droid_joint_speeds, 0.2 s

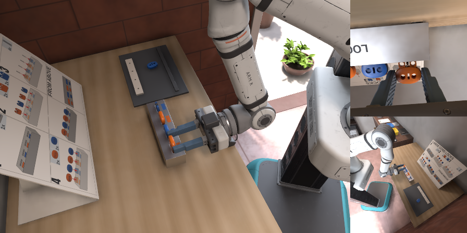R joints 93 61 141 144 103 -13, 164 -450 74, 53 -84 -9, 84 54 0, 37. Torso joints 501. Base. Camera 542 -318 664, -60 -20 -78, -26 97 -5

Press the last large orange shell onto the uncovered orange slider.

[0.00, 0.01, -0.01, 0.00, 0.00, 0.00, 0.73, 0.000, 0.000, 0.000, 0.00]
